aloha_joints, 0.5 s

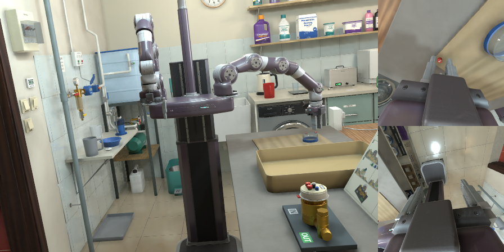R joints -6 -8 32 123 0 33 6, 309 -160 1133, 0 0 -100, 0 -100 0, 94. L joints 111 74 15 42 0 49 -79, -135 693 909, 0 0 -100, 53 -85 0, 27. Torso joints 851. Base. Camera 1882 113 1394, -98 -7 -20, -5 99 -11
[1.940, 1.300, 0.258, 0.727, 0.002, 0.857, -1.379, 0.29, -0.110, -0.136, 0.550, 2.146, 0.000, 0.582, 0.110, 1.00, 0.851, 0.000, 0.000, 0.000]

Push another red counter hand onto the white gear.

[1.946, 1.388, 0.233, 0.667, 0.002, 0.852, -1.385, 0.29, -0.110, -0.136, 0.550, 2.146, 0.000, 0.582, 0.110, 1.00, 0.851, 0.000, 0.000, 0.000]
